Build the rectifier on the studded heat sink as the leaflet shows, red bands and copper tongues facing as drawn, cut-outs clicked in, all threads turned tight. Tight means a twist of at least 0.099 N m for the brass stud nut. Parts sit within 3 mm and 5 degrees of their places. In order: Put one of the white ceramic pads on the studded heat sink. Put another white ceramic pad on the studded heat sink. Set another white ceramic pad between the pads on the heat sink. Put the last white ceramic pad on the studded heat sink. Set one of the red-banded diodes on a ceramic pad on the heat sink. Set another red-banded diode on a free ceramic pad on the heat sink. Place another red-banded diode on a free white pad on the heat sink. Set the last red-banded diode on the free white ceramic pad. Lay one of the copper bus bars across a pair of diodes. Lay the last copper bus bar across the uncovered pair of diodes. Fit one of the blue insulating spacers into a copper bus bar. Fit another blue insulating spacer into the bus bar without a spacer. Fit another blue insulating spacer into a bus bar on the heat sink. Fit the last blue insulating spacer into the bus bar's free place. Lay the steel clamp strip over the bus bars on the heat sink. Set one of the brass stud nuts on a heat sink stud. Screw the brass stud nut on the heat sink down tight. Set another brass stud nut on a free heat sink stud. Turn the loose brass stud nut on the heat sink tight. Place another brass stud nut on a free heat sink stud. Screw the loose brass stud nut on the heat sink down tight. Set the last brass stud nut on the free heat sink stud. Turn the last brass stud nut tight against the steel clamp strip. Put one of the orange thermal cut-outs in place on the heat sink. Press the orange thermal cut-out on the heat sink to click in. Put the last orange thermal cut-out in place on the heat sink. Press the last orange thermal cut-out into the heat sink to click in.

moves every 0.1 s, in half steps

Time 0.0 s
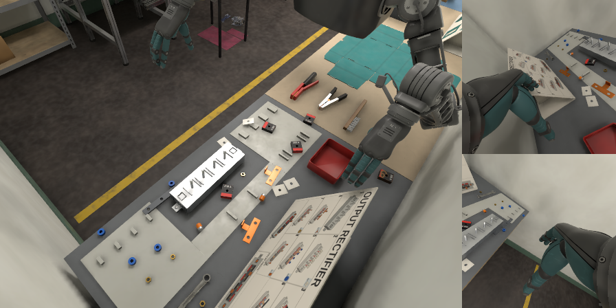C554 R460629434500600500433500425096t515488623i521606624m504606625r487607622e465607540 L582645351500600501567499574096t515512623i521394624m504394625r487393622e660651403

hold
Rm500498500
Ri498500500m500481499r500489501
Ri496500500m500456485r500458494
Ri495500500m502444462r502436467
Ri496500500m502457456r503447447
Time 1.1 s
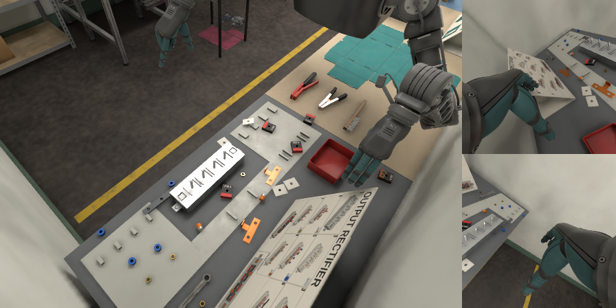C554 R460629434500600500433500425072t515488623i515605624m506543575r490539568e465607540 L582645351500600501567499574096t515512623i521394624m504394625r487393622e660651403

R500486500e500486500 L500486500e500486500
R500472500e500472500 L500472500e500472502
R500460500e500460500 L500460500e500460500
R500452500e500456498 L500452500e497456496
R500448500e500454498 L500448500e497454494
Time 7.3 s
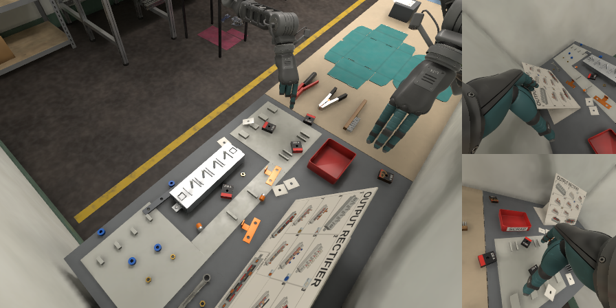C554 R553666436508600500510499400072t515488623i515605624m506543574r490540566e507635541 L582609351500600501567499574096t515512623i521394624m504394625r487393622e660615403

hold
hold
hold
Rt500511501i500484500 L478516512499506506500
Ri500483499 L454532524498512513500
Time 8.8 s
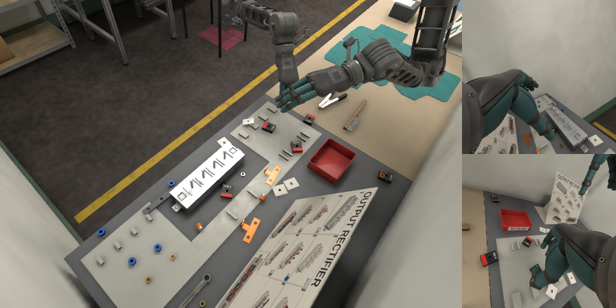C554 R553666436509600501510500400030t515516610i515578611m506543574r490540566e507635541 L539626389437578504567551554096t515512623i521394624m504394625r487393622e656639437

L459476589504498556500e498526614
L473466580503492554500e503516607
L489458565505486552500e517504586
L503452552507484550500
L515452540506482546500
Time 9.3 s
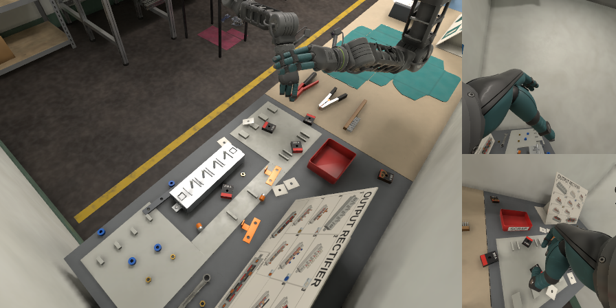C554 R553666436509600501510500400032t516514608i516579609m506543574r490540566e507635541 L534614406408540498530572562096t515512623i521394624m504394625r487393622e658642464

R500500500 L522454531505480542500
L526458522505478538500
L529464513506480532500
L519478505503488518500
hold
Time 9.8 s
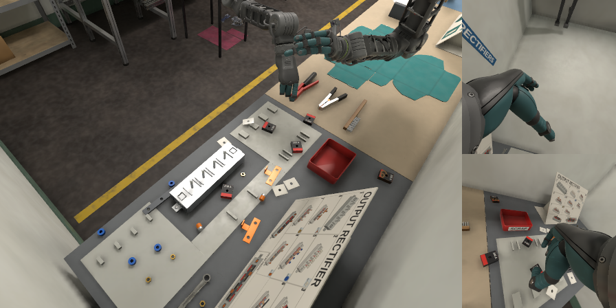C554 R553666436509600501510500400032t516514608i516579609m506543574r490540566e507635541 L540604410403515483500574567096t515512623i521394624m504394625r487393622e659640481

hold
L498500500500500500500
hold
hold
hold
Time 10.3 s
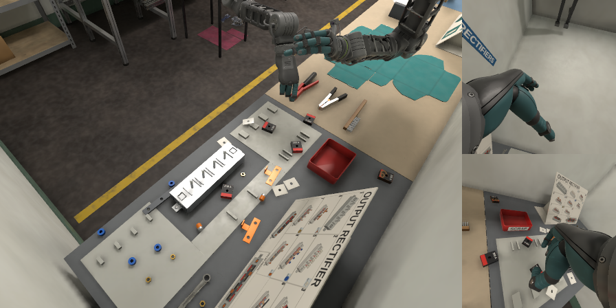C554 R553666436509600501510500400032t516514608i516579609m506543574r490540566e507635541 L540604410403515483500574567096t515512623i521394624m504394625r487393622e658640481

B506500505
B517500514
R497498496 B529500524
B540500533
B550498540
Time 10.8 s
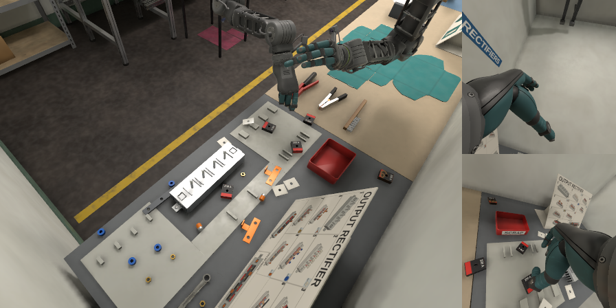C554 R550666423509600501518500402032t516514608i516579609m506543574r490540566e498635526 L539604395404515476495574567096t515512623i521394624m504394625r487393622e653640476

L500500498 B557496546
B562495551
B565492554
B565489554
B562487551
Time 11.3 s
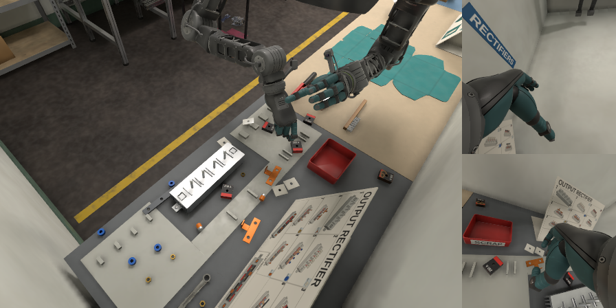C554 R543666390508600503536500407032t516514608i516579609m506543574r490540566e473635483 L537604362411515458482574565096t515512623i521394624m504394625r487393622e635640463

B556485547
B549485542
B540487536
B530489527
B519492517
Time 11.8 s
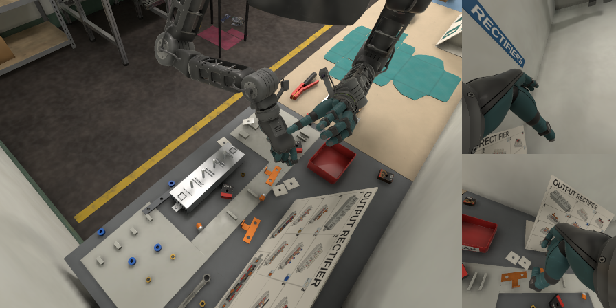C554 R539666370508600504548500412032t516514608i516579609m506543574r490540566e456635449 L537604341417515446473574562096t515512623i521394624m504394625r487393622e619640454

B508497507
hold
hold
hold
hold
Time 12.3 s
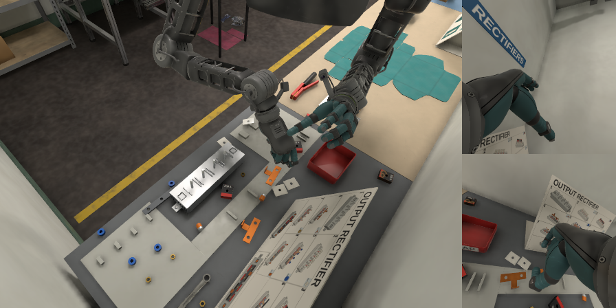C554 R539666370508600504549500413032t516514608i516579609m506543574r490540566e455635447 L537604341417515446473574562096t515512623i521394624m504394625r487393622e618640453

hold
hold
hold
hold
R510514500
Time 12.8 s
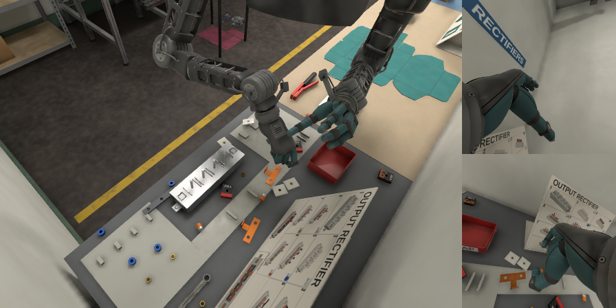C554 R539666370508600504549500413032t516514608i516579609m506543574r490540566e455635447 L537604340417515446473574562096t515512623i521394624m504394625r487393622e618640453

R520532500500502500500t500504499i500496499
R537556502502506498500t501507499i501494499m500500499r500500499
R547574502502510498500t500503499i500497499m500500501r500501500
R553584503502510498500t501508498i501493498m500500499r500500499
R555584502502510498500t500499500i500501500m500500501r500500501
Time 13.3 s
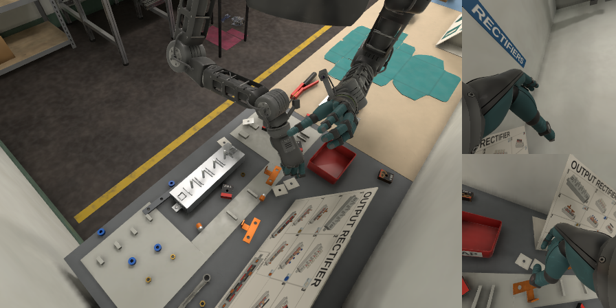C554 R550684370510599505543501410021t516521606i517572607m506543574r490541566e464639449 L537604340417515446473574562096t515512623i521394624m504394625r487393622e618640453

R545570502500508498500
R533554502500506498500
R518534501
R508520501
R504514499
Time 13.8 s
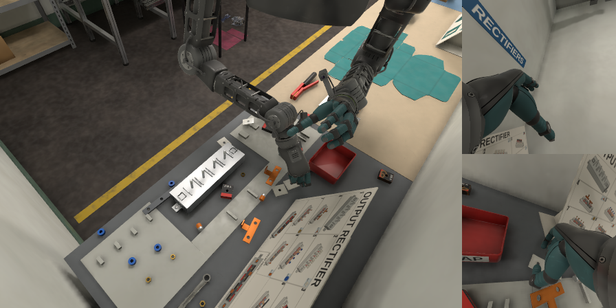C554 R557695370511599505540500408026t516519607i516575608m506543574r490540566e473642450 L537604340417515446473574562096t515512623i521394624m504394625r487393622e618640453

R500512500
R500506500
hold
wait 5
R500502500
R498506502
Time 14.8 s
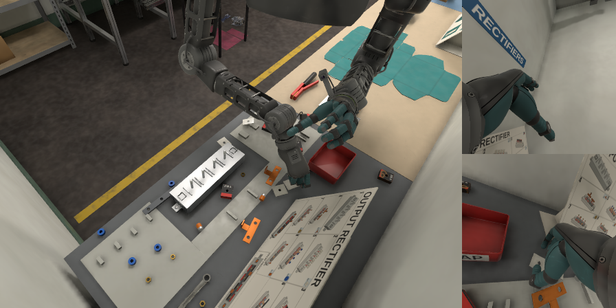C554 R557697370511599505540500408026t516519607i516575608m506543574r490540566e474642450 L537604340417515446473574562096t515512623i521394624m504394625r487393622e618640453

R499510504
R501510504
R501508504
R501508504
R499510504
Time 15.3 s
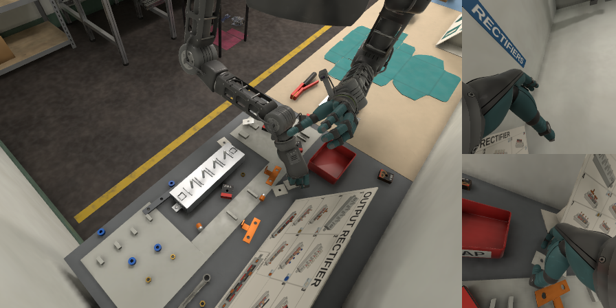C554 R557699371511599505540500408026t516519607i516575608m506543574r490540566e474642451 L537604340417515446473574562096t515512623i521394624m504394625r487393622e618640453

R499510504
R500508502
R500506498
R501506496
R499506494
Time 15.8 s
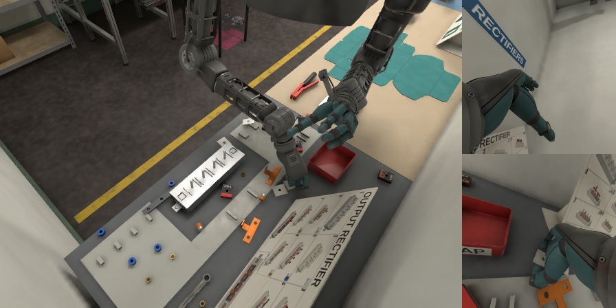C554 R557701371511599505540500408026t516519607i516575608m506543574r490540566e474642452 L537604340417515446473574562096t515512623i521394624m504394625r487393622e618640453

R499504496
R499504496
R499506496
R499506496
R499506496
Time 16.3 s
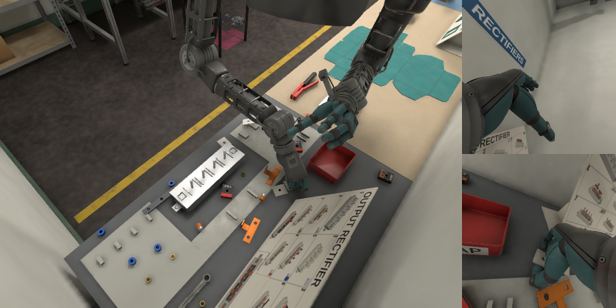C554 R557703370511599505540500408026t516519607i516575608m506543574r490540566e474642451 L537604340417515446473574562096t515512623i521394624m504394625r487393622e618640453

R501506496
R501504496
R499504496
R499506494
R499506494
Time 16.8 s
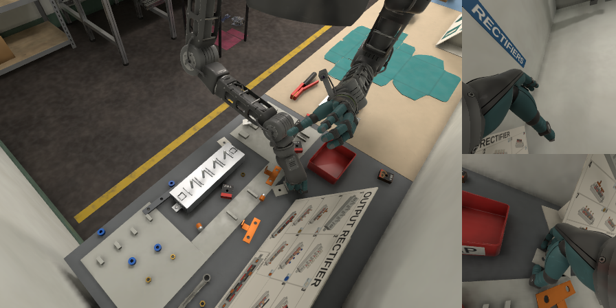C554 R557704369511599505540500408026t516519607i516575608m506543574r490540566e475642450 L537604340417515446473574562096t515512623i521394624m504394625r487393622e618640453

R501504496
R499504496
R499506496
R500500500
hold
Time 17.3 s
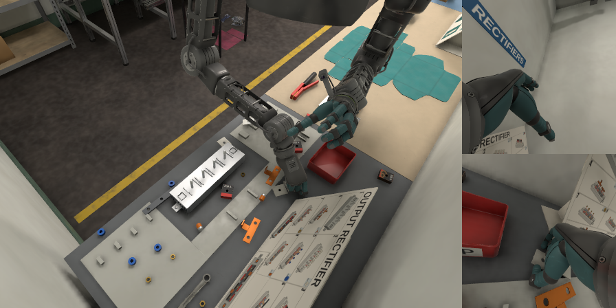C554 R557704368511599505540500408026t516518607i516575608m506543574r490540566e476642449 L537604340417515446473574562096t515512623i521394624m504394625r487393622e618640453

hold
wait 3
R498502502
R499502504
R499502506500500498500t501505500i501495500
hold
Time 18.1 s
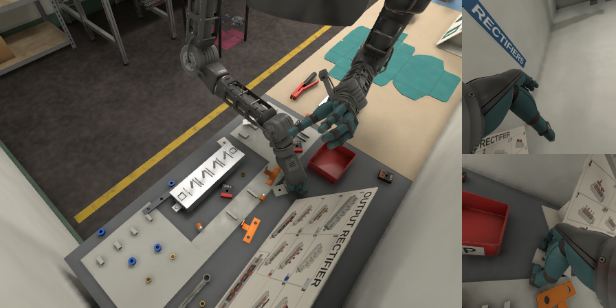C554 R556704369511599505540500408023t516520606i517573608m506543574r490540566e475642450 L537604340417515446473574562096t515512623i521394624m504394625r487393622e618640453

R501504504
Rt500502500i500495500
R502502500i500495500
Rt500502500i500495500
Rt500501499i500499499m500500499r500500499
Rt500504499i500497499m500500497r500500497
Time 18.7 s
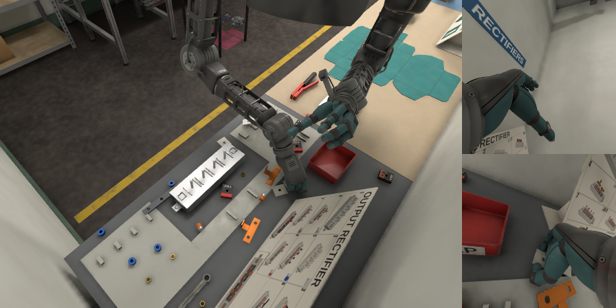C554 R557704369512599505540500408019t517522607i517569608m506543574r490540566e475642450 L537604340417515446473574562096t515512623i521394624m504394625r487393622e618640453

R500502502i501496498
Rt500505499i501495498m500500497r500500497
Ri501494498m500500497r500500497
Rm500500497r500500497
hold
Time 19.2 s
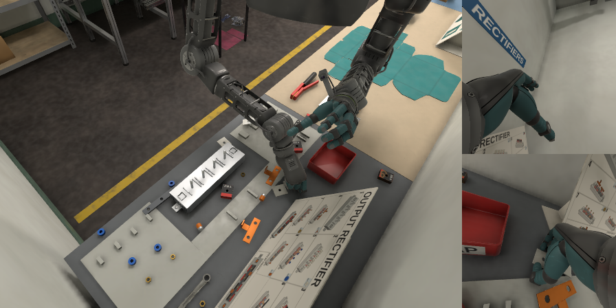C554 R557704369512599505540500408019t517523607i517569608m506544569r490540561e475642450 L537604340417515446473574562096t515512623i521394624m504394625r487393622e618640453

R500498500m500500497r500500497
R500490502500498500500
R499480506500494500500
R490476522500486500500m500500497r500501498
R481476540500476500500
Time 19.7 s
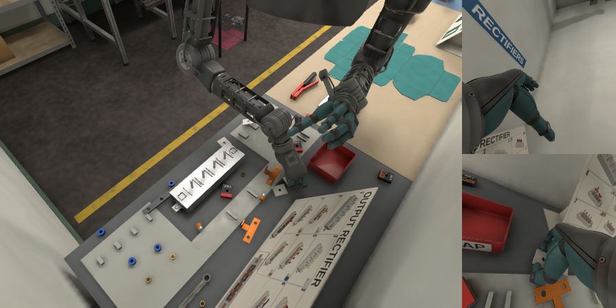C554 R555700373511599506546500411019t517523607i517569608m506544565r490541558e472641451 L538604340417515446473574562096t515512623i521394624m504394625r487393622e618640453

R472478562500464500500
R468478575500452500500m500501498r500501499
R465478579500444500500
R465478577500442500500
R467478579502440500500r500501499
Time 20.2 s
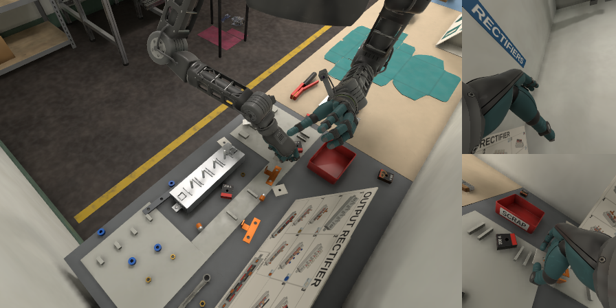C554 R546694393507599509581500442019t517523607i517569608m506545563r490542557e450633451 L537604340417515446473574562096t515512623i521394624m504394625r487393622e618640453

R467480579502440502500
R470498574500444500500
R475522565502450500500
R483540542502462500500
R492546514500472500500
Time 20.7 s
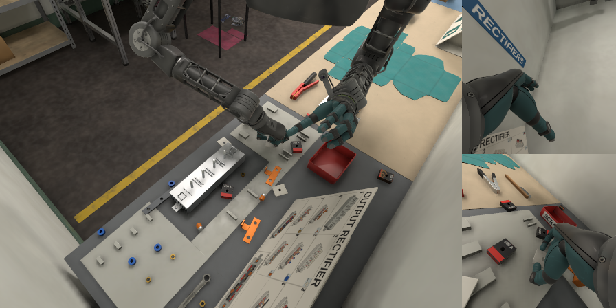C554 R539698409502599512598500482019t517523607i517569608m506545563r490543556e439625447 L537604340417515446473574562096t515512623i521394624m504394625r487393622e618640453

R500536502500484500500
R502522500502492500500
R500514502
R500510500
hold
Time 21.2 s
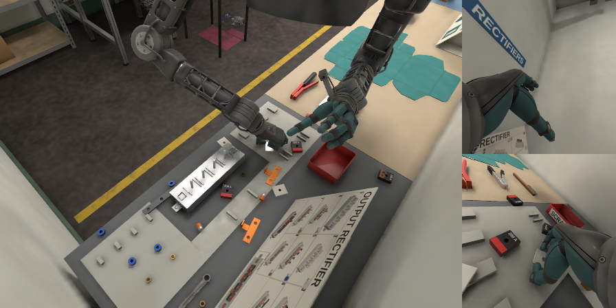C554 R540703409502599512599500488019t517523607i517569608m506545563r490543556e441625445 L537604340417515446473574562096t515512623i521394624m504394625r487393622e618640453

R500502500t500503499i501496499
Rt500501500i500498500
Rt500499500i500501500
Rt499496500i499503500
Rt497494501i499506500
Rt499494500i499506500m500499505r500498504
Ri499506500m500498507r500497506
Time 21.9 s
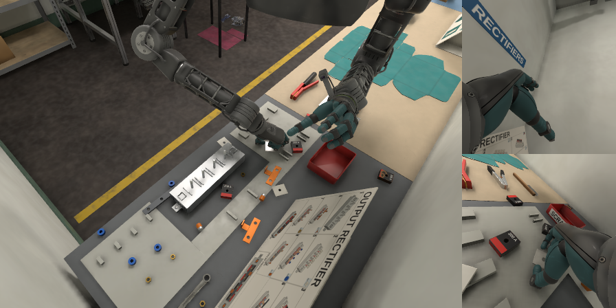C554 R540703409502599512599500488026t515518607i516575608m506544565r490542558e441626445 L537604340417515446473574562096t515512623i521394624m504394625r487393622e618640453

Rt500496500i500502500m500499509r500498508
Rt500497500m500500506
Rm500501504r500500504
Rt501500500i500498499
Rt501504500i501496499m500500499r500500499
Rt501505499i501495498m500500497r500500497
